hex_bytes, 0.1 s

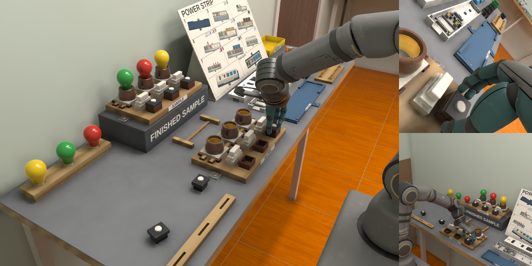R 199 534 859, -1 100 0, 53 1 85, 43, tips 13 11 105, 20 66 106, 6 67 105. Base. Camera 578, 0 54 84, 100 0 0

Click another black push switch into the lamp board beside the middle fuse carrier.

8028057E7800800800793800800800800800800800800800800800800
